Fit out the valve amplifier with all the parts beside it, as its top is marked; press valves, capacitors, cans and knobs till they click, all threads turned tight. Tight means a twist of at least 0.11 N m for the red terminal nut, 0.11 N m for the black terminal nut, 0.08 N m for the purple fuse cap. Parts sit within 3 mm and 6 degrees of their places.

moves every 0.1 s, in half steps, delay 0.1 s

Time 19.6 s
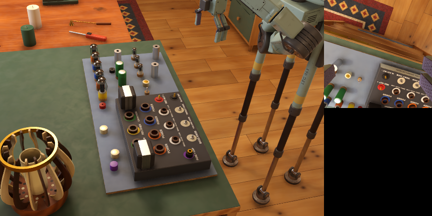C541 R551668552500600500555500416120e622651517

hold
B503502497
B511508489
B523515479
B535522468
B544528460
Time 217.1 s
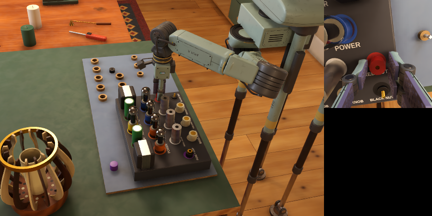C541 R510717521500600500473500596032e588664476

R500500500500392500500e498506498
R500500500500392500500e501494504
R500500500500390500500e500500500
R500500500500390500500e500496502
R500500500500396500479e498506498
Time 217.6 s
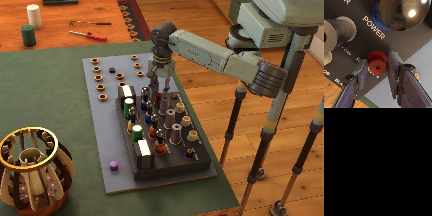C541 R510717521500600500409500541032e588663477

R500500500500412500500
R500500500500436500500e503486506
R500500500500464500500
R500500500500492500500
R500500500500530500500
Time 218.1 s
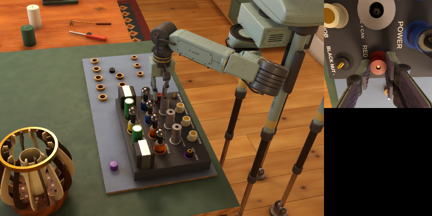C541 R510717521500600500403500476023e589661477

R500500500500566500500
R500500500500594500500
R500500500500608500500
R500500500500610500500
R500500500500614500500e491524493
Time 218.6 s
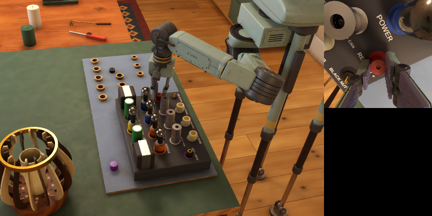C541 R510717521500600500406500533022e586669474

R500500500500612500500e496508499
R498500500500612500500e498500500
R498500502500614500500e500494502
R498500502500614500500e500498500
R500500502500614500500e500498500
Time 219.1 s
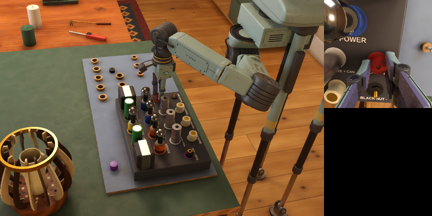C541 R510717521500600500477500597022e585672474

R500500502500616500500e498504498
R500500502500616500500e502492502
R500500502500616500500e498502500
R501500504500612500500e498496502
R501500504500614500500e496508499
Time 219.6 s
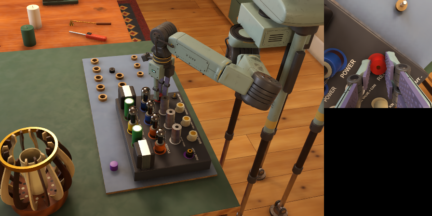C541 R510717521500600500576500565022e585672474

R501500504500614500500e500498500
R501500504500614500500e500500500
R503498504500614500500e502494502
R502498502500612500500e500506498
R502498502500614500500e502500500
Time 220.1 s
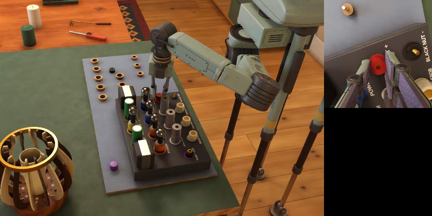C541 R510717521500600500598500480022e584672474

R502498502500616500500e502494502
R502498502500614500500e502496502
R502498502500614500500e502500500
R502498502500614500500e498502500
R502498502500608500500
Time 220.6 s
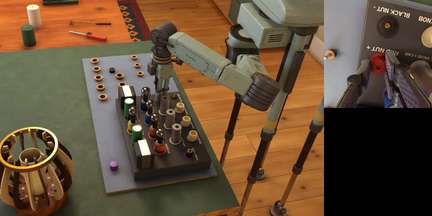C541 R510717521500600500535500406022e585673474

R502498500500590500500
R502498500500566500500
R502498500500536500500
hold
R502498500500502498500
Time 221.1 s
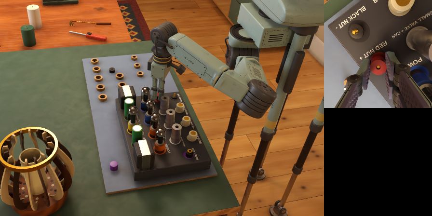C541 R510717521500600500467500406022e582679472

hold
hold
R502500500500500500510
R502500500500498500500
R502500500500488500500
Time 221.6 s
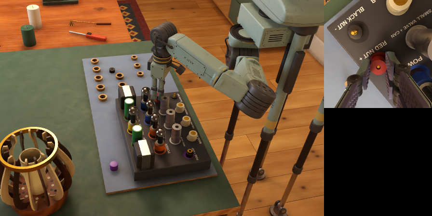C541 R510717521500600500466500406025e582679472

R500500500500474500500
R500502500500450500500e509472507
R500500500500428500500
R500500500500408500500
R500500500502398500500e519452515
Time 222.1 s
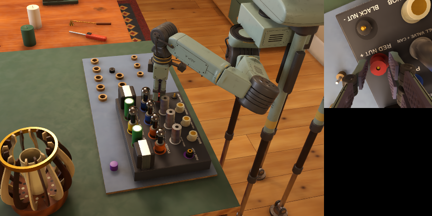C541 R510717521500600500498500400032e584674473

R500500500502390500500
R500500500500388500500
R500498500500388500500e505478507
R500500500500390500500e500504498
R500500500500390500500e500504498
